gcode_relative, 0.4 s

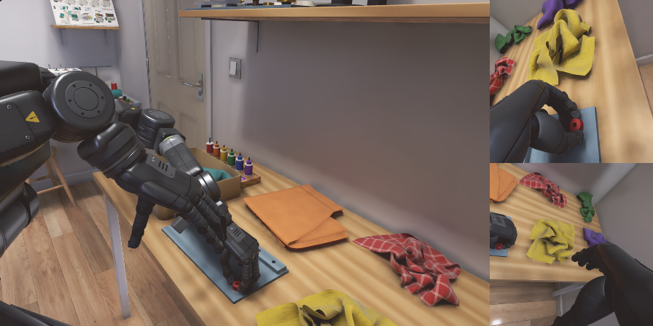R 421 -328 270, 0 0 -100, 100 0 0, 96, tips 15 -12 123, 21 106 124, 4 106 125, -13 107 122, -28 104 102. L 535 -157 25, 0 0 -100, -80 60 0, 14, tips 15 -32 125, 24 -61 126, 6 -61 126, -10 -40 66, -21 -39 59. Base. Camera 456 -741 559, 14 91 -38, 99 -14 3

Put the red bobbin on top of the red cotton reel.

T2 G91 G1 X0.6 Y0.0 Z4.6 A0.0 B0.0 C0.0 S0.0
T2 M100 (thumb) 0.9 -4.4 -1.4
T2 M100 (index) -0.8 1.0 -0.6
T2 M100 (middle) 0.0 1.5 -0.5
T2 M100 (ring) 0.1 0.2 -2.6
T2 M100 (little) -0.3 0.0 -3.0
